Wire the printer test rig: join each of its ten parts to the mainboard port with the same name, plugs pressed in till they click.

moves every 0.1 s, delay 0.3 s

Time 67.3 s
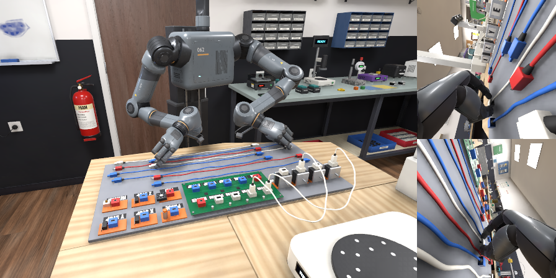C524 R452606432433570477503471404003t515532623i525559625m506544575r487540567e415583523 L578605467569571517451529582003t514468623i525439625m506456575r487460567e597550536

Rt505524491i498477489m500500497r500500497 Lt505478491i498521489
Rm500500497r500500497 Lt505476490i498523489m500500497r500500497
Rm500500497r500500497 Lt506477491m500500497r500500497
Rt508523491i498478489m500500497r500500497 Lm500500497r500500497
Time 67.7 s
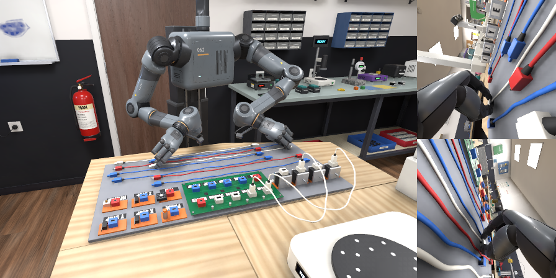C524 R452606432433570477503471404000t514534623i524557624m506543573r487540565e414582523 L578605467569571517451529582000t514466623i524442624m506456574r487460566e597551536

R499501500m500500497r500500497 Lm500500497r500500497
R500499500 L500499500m500500497r500500497
R500496500m500500497r500501497 L499495500
R502489500t508516495i499484493m500500497 L499488500t508481493i498520491m500500497r500499497e502493497
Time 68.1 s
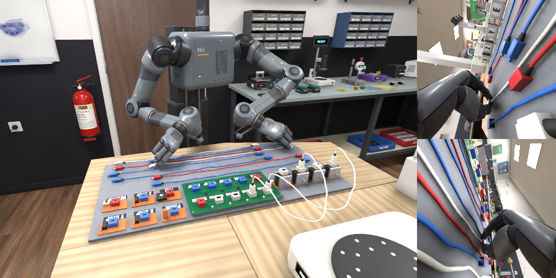C524 R452606432433570477503471404000t512535622i524556624m506544570r487540561e414582523 L578606466569571516451529582000t512463622i524443624m506456570r487460562e597551536

R503484501t507508498i499491497m500500497 L498483499t508488497i499513495m500500497
R504483502t507509498m500501498r500501499e502502494 L496483499t507491498i499509496m500500497
R504485501e502502494 L495486499i499510496m500499498r500499499
R503490500r500501499 L497491499
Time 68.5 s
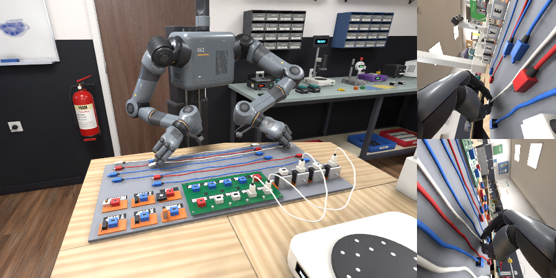C524 R452604432433570477503472404000t512535622i524556624m506544566r487541558e415583523 L578603466569571517451529582000t512464622i524443624m506456567r487459559e598549536

L499496499r500498499
hold
hold
hold
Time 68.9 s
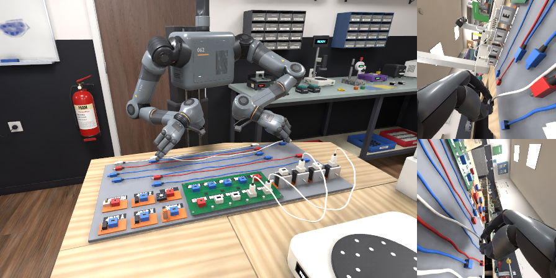C524 R454598432433571477503472404001t516534623i524557625m506545564r487542557e416583521 L576597466569571517451529582001t515466623i524442624m506455563r487458557e598547535

R505490498500503493500 L501491497497498505500
R509481495501505486500t502510497i499489496 L503482493494496511500
R511478494501506483500 L504480491493496513500
R511479494500507483500 L505481491493495513500
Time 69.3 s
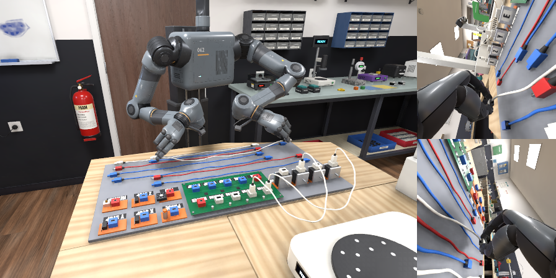C524 R454598432434571477502472404001t516534623i524557625m506545564r486542556e416583521 L576597466568571517450529582001t515466623i524442624m506455563r486457556e598547535

R512481493500507483500 L506481490493495513500
R512483491499507483500 L507482489493495512500e506495507
R513484490499508484500 L508484488492494512500e505495505
R515486490498508484500 L509485487492494512500
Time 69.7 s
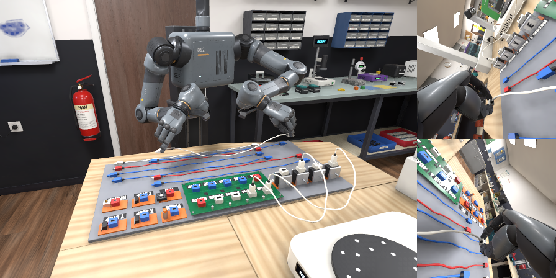C524 R459590430450585483488473404001t515534623i524557625m506545564r486542556e426588519 L577589462554583513440527576001t515466623i524442624m506455563r486457556e601546539

R517489489498509484500 L510487486492494512500
R516491489497509485500e526502487 L511488485491494511500
R516493488497509485500e523501489 L512490485491494511500t502489497i499510497
R517494488496510485500e525500491 L512491485491493511500
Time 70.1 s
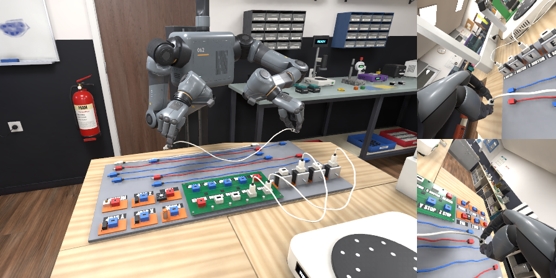C524 R467582425474596486468478408001t515534623i524557625m506545564r486542556e439592513 L581581456534594505429522566001t515466623i524442624m506455563r486457556e603544541

R517496487496511485500e525499493 L512493485491493510500
R518498487496511486500t503511497i499488495e521499493 L512495485491493510500
R518499487495511487500t503514496i499485494e511499489 L513495484491493510500
R517499488495512487500t503511496i499488495e508499489 L513496484491492510500
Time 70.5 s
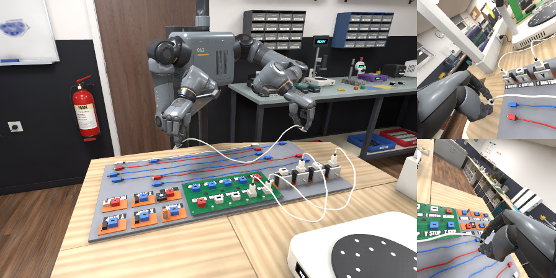C524 R474580421492598484452482414001t515534623i524557625m506545564r486542556e451592508 L585578450519598496420518557000t514465623i524442625m506455563r486457556e604545543

R517500488495512487500t503514495i499486494e509498490 L513496484491492510500
R518500488495512487500t503512496i499488495e506497488 L512496485491492509500
R519499488495513488500t504514496i499486494e509497489 L512496485491491509500
R519499488494514489500t505516495i499484493e509497489 L512496484491491509500
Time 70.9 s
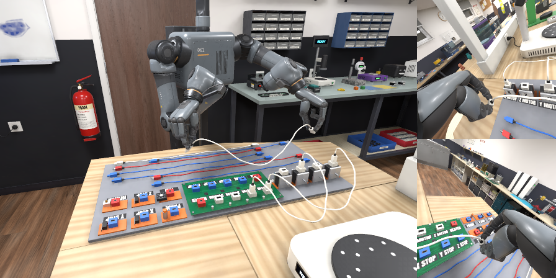C524 R482579415509597477435489425000t514534623i524557625m506545564r486542556e457592504 L590576442504599484412511546000t514465623i524442625m506455563r486457556e603547543

R519500488494514489500t505518494i498482492e508497488 L512497485491490508500
R519500488494514489500t505521492i498479490e510496489 L512497485490490508500
R519501488494514490500t505518494i498482492e509496487 L511496484490490507500
R519502488494514491500t506516495i499484493e510495487 L512497485491490507500
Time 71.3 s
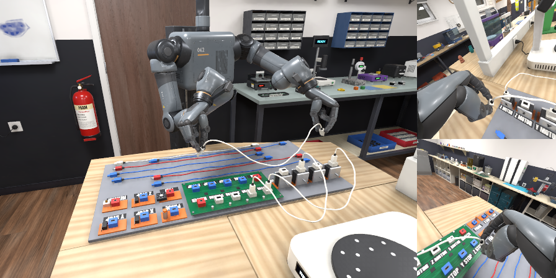C524 R492579408522591465418498443000t513534623i524556624m506545564r486542556e461591499 L596574434492595470405502531000t514465623i524442625m506455563r486457556e602548542

R519504488495515491500t507513496i499486494e515494491 L511497484491489507500
R520506489495515491500t506509498i499491497r500501500e514494490 L511497484491489506500
R519509489494515492500t506511497i499489496e509495488 L511496484491489506500
R518512489494516492500t505510497i499490496e511495490 L511496485492488506500
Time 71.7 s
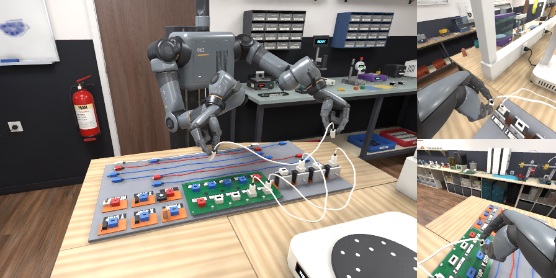C524 R501579402526584452408506462000t512535622i524556624m506545564r486542556e465589494 L601572426487588455401494516000t514465623i524442625m506455563r486457556e599550540

R516515491494516493500e509494490 L510496484492488505500
R515518493495516493500e508494491 L510497484492488505500
R512521493495514494500e509495495 L510497484492488505500
R511523495496511496500e507496496 L509497484492488504500
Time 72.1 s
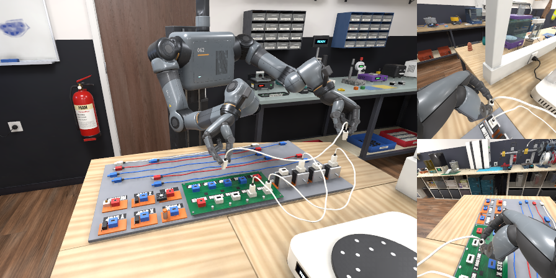C524 R509584397522576439403516484001t514534623i524557625m506545564r486543556e471587489 L606570419488581442401485499000t514465623i524442625m506455563r486457556e596551535

R508521496498506497500e503498497 L508496486493489503500
R504517497 L506497490495491503500
R502509499 L504498495
R500502500500500500500
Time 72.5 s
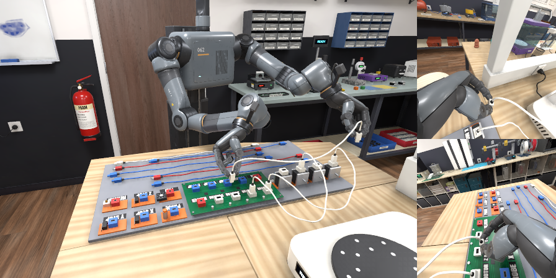C524 R514593393515570430403522502001t514534623i524557625m506545564r486543556e474584486 L610569411494572431404477484000t514465623i524442625m506455563r486457556e591551529

hold
L500500501500499500500
R500500500
hold
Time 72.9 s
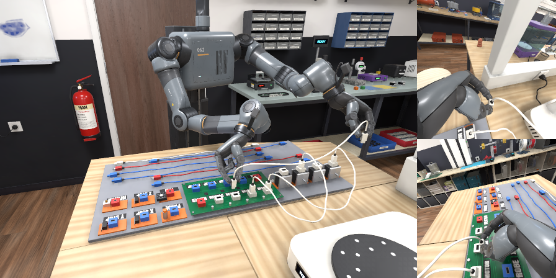C524 R515597393515570430403523502001t514534623i524557625m506545564r486543556e474584486 L612568409497570429406475479000t514465623i524442625m506455563r486457556e589550526

R500500499
R502501495
R503502489499501499500
R503502488
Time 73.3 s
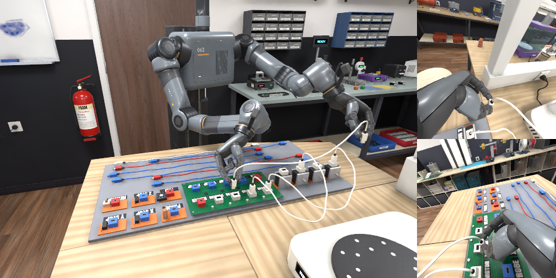C524 R515597393515570430403523502001t514534623i524557625m506545564r486543556e474584486 L612568409498570429406475478000t514465623i524442625m506455563r486457556e589550526

R501502491499501499500
R500502496
R500503499
R500504501
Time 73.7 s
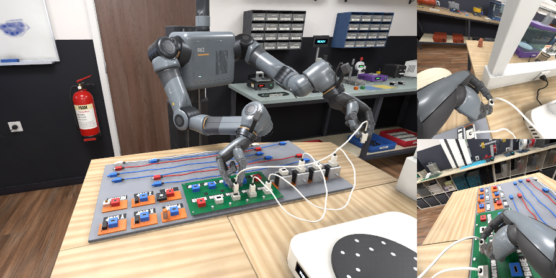C524 R516597389515569429403524503001t514534623i524557625m506545564r486543556e476583484 L612568409498570429406475478000t514465623i524442625m506455563r486457556e589550526

R500505500500500499500
R500507499t503513497i499487495
R500509499501501498500t504515495i499485493
R500508499t504518494i499483492
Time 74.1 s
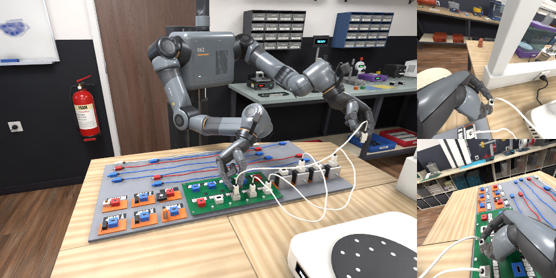C524 R516598388515569429403525503001t515534623i524557625m506545564r486543556e476583483 L612568409498570429406475478000t514465623i524442625m506455563r486457556e589550526

Rt504521492i498482491 L500501498
Rt505524491i499480491
Rt505525490i498480490
hold
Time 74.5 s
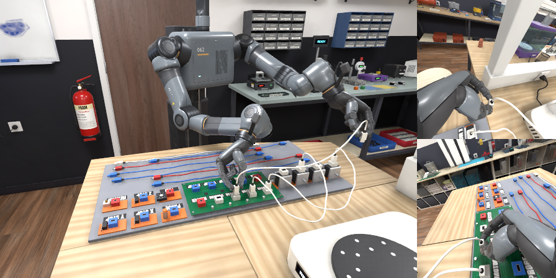C524 R516599388516568428404527504001t514533623i524555624m506545564r486543556e476583484 L612568410498570429406475478000t514465623i524442625m506455563r486457556e589550526

Rt507525491
hold
hold
R498506497504501498500
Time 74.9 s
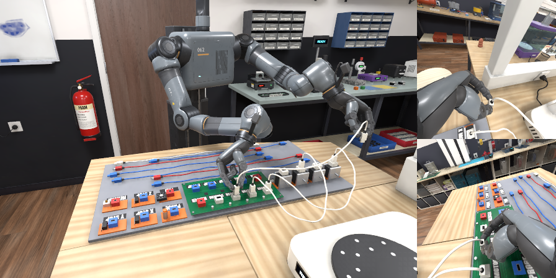C524 R516599388516568428404527504000t512534622i524555624m506545564r486543556e476583484 L612568410498570429406475478000t514465623i524442625m506455563r486457556e589550526

R498506496506502495500
R498507497505498496500
R497508498503494498500
R498510498502498499500
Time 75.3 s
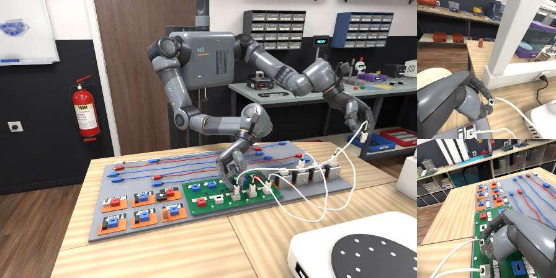C524 R516599388517569430405530506000t513534623i524555624m506545564r486543556e476583484 L612568410498570429406475478000t514465623i524442625m506455563r486457556e589550526

R499511498502505499500
R499512497503507498500e502497495
R499513497503505497500e498499494
R498515497503504497500e497499495
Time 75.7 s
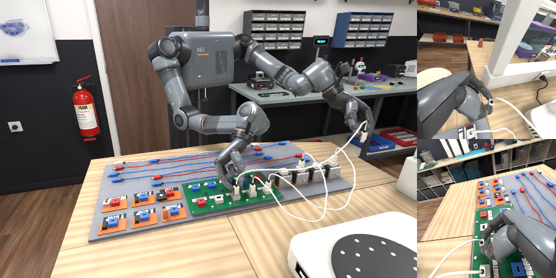C524 R516600388522570432406533504000t513533623i524554623m506545564r486543556e476583484 L611568410498570428406475478000t514465623i524442625m506455563r486457556e589550526

R498513497e497499495
R499512497502499502500t507524491i498479490
R500512497501496505500
R500512497501496505500
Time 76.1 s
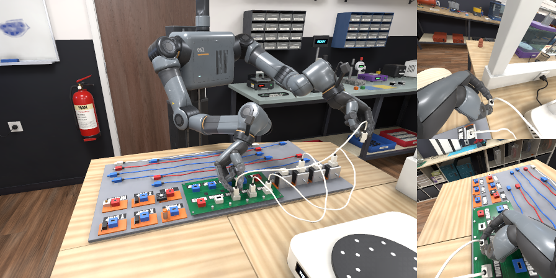C524 R516601387520570431408538512000t512533623i524554623m506545564r486543556e476582482 L612568410498570428406475478000t514465623i524442625m506455563r486457556e589550526

hold
hold
R500505499
R500500500t505519494i499485493
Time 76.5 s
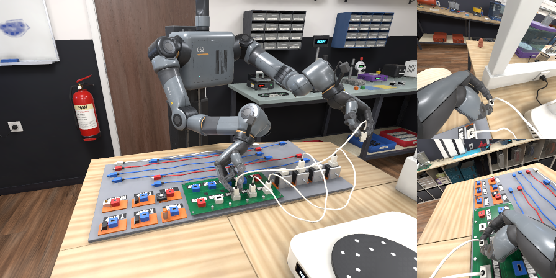C524 R516601387520570432406534508000t513533623i524554623m506545564r486543556e474582482 L611568410498570428406475478000t514465623i524442625m506455563r486457556e589550526

R500500500t502507499i500494498
R500500500500500500500t500499500i500500499
Rt500499500i500501500
R500501500t501498500i500501500
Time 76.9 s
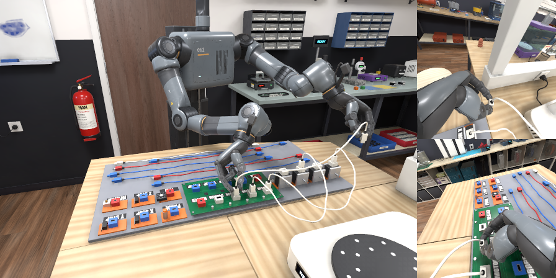C524 R516601387519571433406533508000t512533623i524554624m506545564r486543556e475582482 L612569409498570429406475478000t514465623i524442625m506455563r486457556e589550526

Rt501498500i500502500
Rt502495500i501506500m500500502r500499502
Rt503496500i501508500m500499506r500498505
Rt503499500i501507501m500500506r500497506
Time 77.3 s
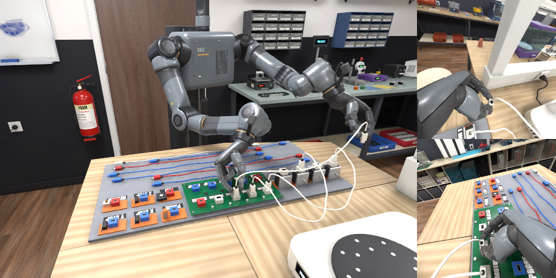C524 R516601388519571432406533508004t512530623i524556624m506545564r486543556e475582482 L612568409498570429406475478000t514465623i524442625m506455563r486457556e589550526

Rm500500506r500498507
Rm500500505r500499505
Rt501501500m500500504r500500504 Le507493502
Rm500500503 Le513485503
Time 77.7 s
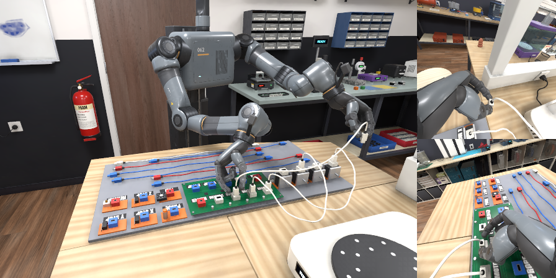C524 R516601388519571433406533508011t516526623i525564624m506544569r487541562e475582482 L612568409498570429406475478000t514465623i524442625m506455563r486457556e589550526

Lt504489497i499512495e514481504
L500500501t504490497i499511495e512481503
L496502502500499500500e507488501
L490504504500497500500i499510496e501498500
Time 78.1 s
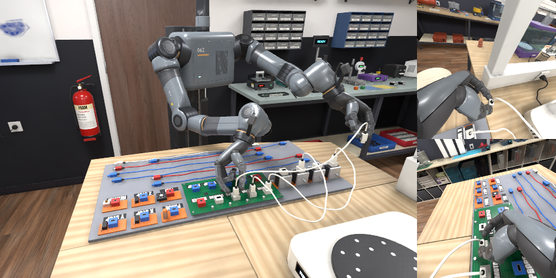C524 R516601388519571433406533508010t516528623i525565625m506544574r487540566e475583482 L612568409498570429406475478000t514465623i524442625m506455563r486457556e592546526

R499499501 L483506506500495500500e497505499
R499498503 L477507508500493500500e494507497
R497493510 L474509509500491501500
R494486518500498501500 L474510509500490501500
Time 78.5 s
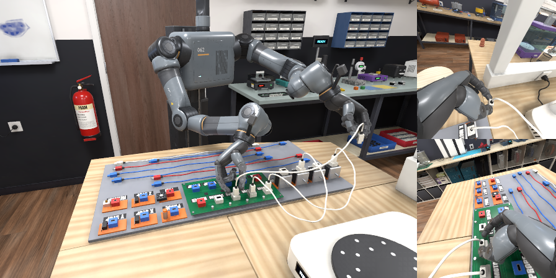C524 R516601388519571433406533508010t517528623i525565625m506544575r487540567e475583482 L609569410500570428406475475000t514465623i524442624m506455563r486457556e595542527

R492485519502493503500 L473511509500491500500
R491489514503488505500 L474512509501491500500
R490492510503485506500 L476514508501491500500
R489494509504484507500e478506502 L477516507500491500500
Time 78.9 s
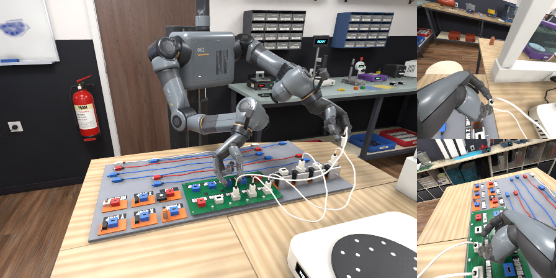C524 R514597393520572433405532505010t517528623i525565625m506544575r487540567e473584484 L598574414509570429411474463000t514465623i524442624m506455563r486457556e591545526

R488494509504484508500e477505500 L481517506500492500500
R488494508504484508500 L486516505500495500500
R488495507504485508500 L491514504500498500500
R487496507503485508500 L495512503500499500500
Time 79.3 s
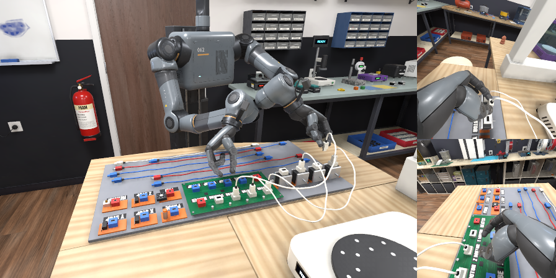C524 R510593398527577443404523485010t517528623i525565625m506544575r487540567e465587487 L588580418519570431417474451000t514465623i524442624m506455563r486457556e585550523

R486497507503485508500 L496510501
R486497506504485509500 L496507501
R490498503503490506500 L498504501
R496499501501496502500
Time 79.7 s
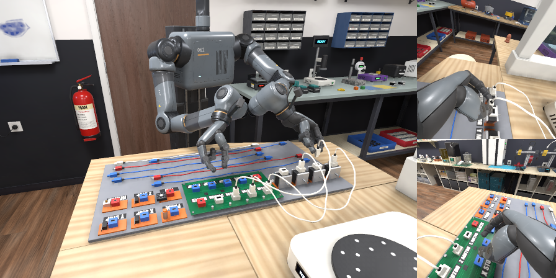C524 R504591402530584454408512463010t517528623i525565625m506544575r487540567e456589488 L584586419522570432419474448000t514465623i524442624m506455563r486457556e582554522

hold
hold
L500500500
hold
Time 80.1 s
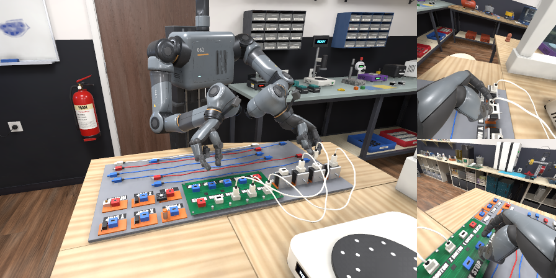C524 R500591403529587460413507452010t517528623i525565625m506544575r487540567e450589488 L584588419522570432419474448000t514465623i524442624m506455563r486457556e581555522

hold
L500501496e493505498
L501502490499499502500e487507495
L501503489498499502500e488504494
L501502491499499502500
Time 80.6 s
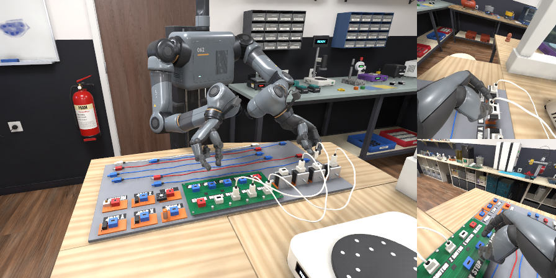C524 R501591403529587460412507452010t517528623i525565625m506544575r487540567e450589488 L584588419522570432419474448000t514465623i524442624m506455563r486457556e581555522

L501502495
L501502498
L500504500499500500500
L500505500
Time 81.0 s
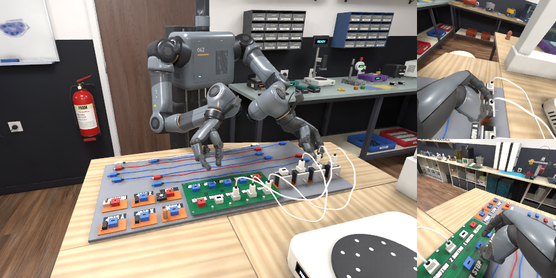C524 R501591403529587460412507452010t517528623i525565625m506544575r487540567e450589488 L584589415521570431420471447000t514465623i524442624m506455563r486457556e576556520

L500506499
L501507499500499502500t503488496i499512495
L501507499t503485495i499514494
Lt504482494i499516493
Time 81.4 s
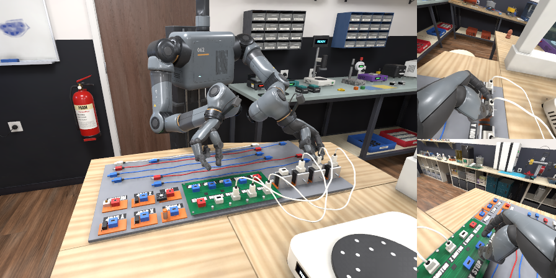C524 R501591403529587460412507452010t517528623i525565625m506544575r487540567e450589488 L584590415520569431420471447000t515465623i524442624m506455563r486457556e576556520

Lt504480492i498518492
Lt505477491i498520491
Lt505476491i498522490
Lt506477491
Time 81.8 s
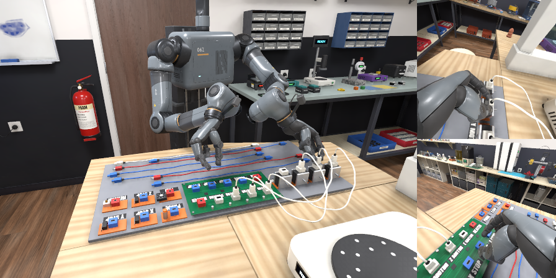C524 R501590404529587460412507452010t517528623i525565625m506544575r487540567e450589488 L584591415520569430421469447000t514465623i524443624m506455563r486457556e575557520

L501506499501500501500
L502508499501499504500
L503510498501499506500
L503513498502499504500
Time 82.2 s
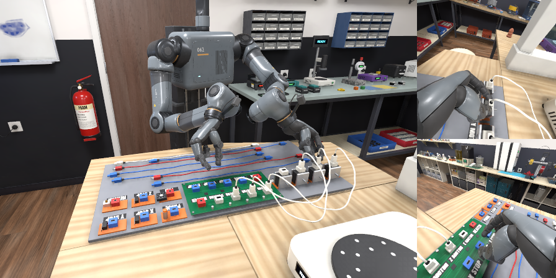C524 R500590404529587460412507452010t517528623i525565625m506544575r487540567e450589488 L584591415520569430421469447000t513465623i524444624m506455563r486457556e575557520

L502513498
hold
hold
hold
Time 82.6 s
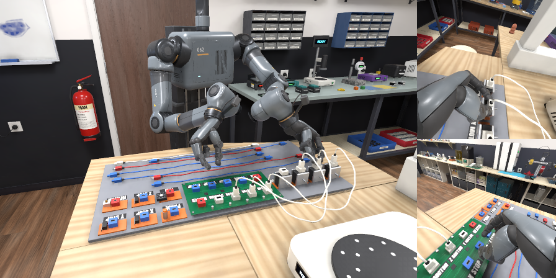C524 R500590404529587460412507452010t517528623i525565625m506544575r487540567e450589488 L585592414518570431424465445000t512465623i524444624m506455563r486457556e575557520

R500497502501496506500 L500504499
R499491507501491512500 L499500500t506482494i499516493
R497489509501489514500 L499500500t502494499i500506498
R494490510502489514500e496500501 Lt500501500i500500499
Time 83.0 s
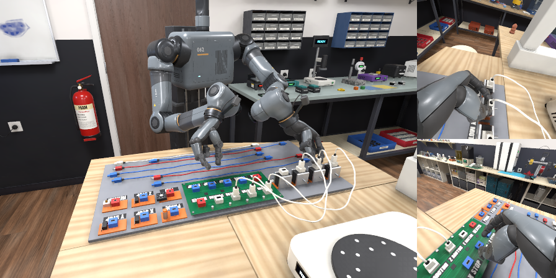C524 R500590404529587460412507452010t517528623i525565625m506544575r487540567e450589488 L585592415518570431424465445000t513465623i524444624m506455563r486457556e575557520

R492492510502489514500e500502507 L499500500t500501500i500499500
R491494510502489513500e497503509 Lt500502500i500499500
R489497509502489513500e494503509 L499499501t500502500i500499500
R487498508502489514500e492503511 L498497505t501505500i500496500m500500502r500501502
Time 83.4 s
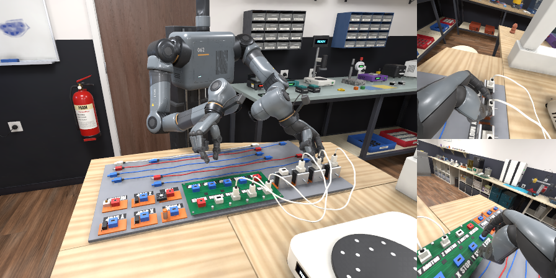C524 R498586408517592465421492440010t517528623i525565625m506544575r487540567e447588486 L585592415517571432424466445001t512466623i524442624m506455563r486457556e575557520

R486499507501489514500e492502512 L497490514501501499500t503505500i501494500m500501505r500502506
R486500506501490513500e491502513 L495484522501503499500m500500506r500503506
R487501506501490513500e490502513 L495485524503509498500t503502500m500500506r500502506e508516520
R487502506501489513500e489502513 L497489522506514497500t502500501m500500506r500501505e504520522
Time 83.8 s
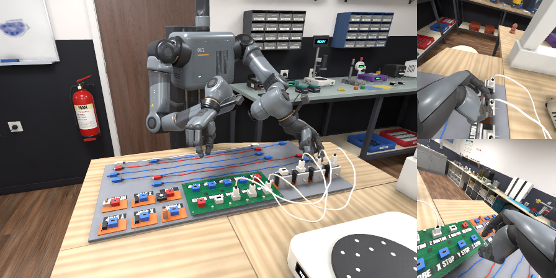C524 R493584412502595470435479427010t517528623i525565625m506544575r487540567e445590490 L584591415517571432424466445005t512469623i525439624m506455564r486457556e575557520

R486503505502489514500e483500509 L497492521507516496500m500501505e509513521
R486503505502489514500 L497493521508517496500r500500502
R486503505501489513500 L497495522508516495500
R486503505501489513500 L497497522508516495500t500496500i500501501r500500501
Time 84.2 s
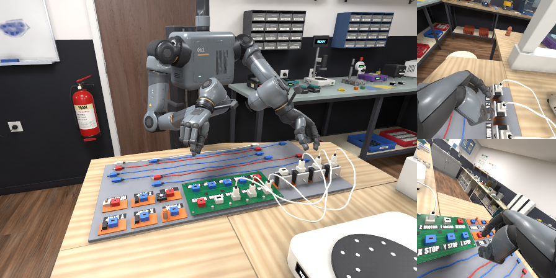C524 R487585415488595471454469417010t517528623i525565625m506544575r487540567e441591496 L582585425511574434416471454011t516473623i525435624m506456572r487460564e579563528

R486503506502490513500 L496498522509516496500t500494500i499503501
R486503506502490513500 L496499522509515496500t500494500i499505500
R486503505501489514500 L496499521509515495500t500494500i499507500
R486503505501489514500 L496499521510515494500i499507500e515493514
